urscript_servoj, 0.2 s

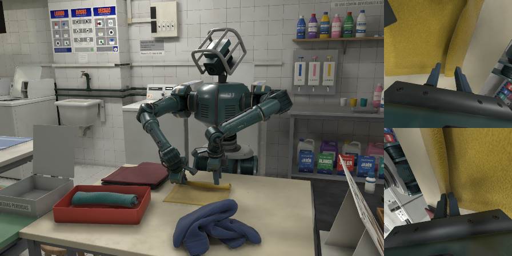R joints 89 11 -118 61 134 -95 -48, 418 -81 853, -67 2 -74, 74 -1 -67, 7. L joints 102 18 -119 85 120 -75 -34, 435 75 883, -29 0 -96, -96 0 29, 34. Torso joints 373. Base. Camera 1731 385 1397, -93 -30 -22, -30 95 -2
servoj([1.5453, 0.1977, -2.0580, 1.0673, 2.3320, -1.6513, -0.8293]) # right
rq_move(239) # right
servoj([1.7776, 0.3142, -2.0848, 1.4908, 2.0926, -1.3006, -0.5874]) # left
rq_move(177) # left
set_torso([0.373])
set_base([0.000, 0.000, 0.0000])

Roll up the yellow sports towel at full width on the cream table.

rq_move(237) # right
servoj([1.8477, 0.3529, -2.1104, 1.6693, 1.9746, -1.1832, -0.4435]) # left
rq_move(170) # left
